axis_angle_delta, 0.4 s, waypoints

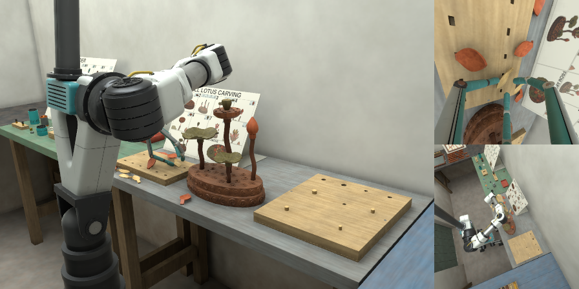R 471 234 51, 50 -17 -85, 79 -31 53, 36, tips 0 -26 199, 20 12 199, -21 13 199. Base. Camera -327 -885 543, 63 71 -31, 74 -67 -4

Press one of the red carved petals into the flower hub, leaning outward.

position: 1.5 -1.3 2.0; rotation: 0.08 0.89 0.45 4.7; gripper: 4.3; thumb: 0.0 -0.3 0.0; index: 0.3 0.1 0.0; middle: -0.3 0.1 0.0
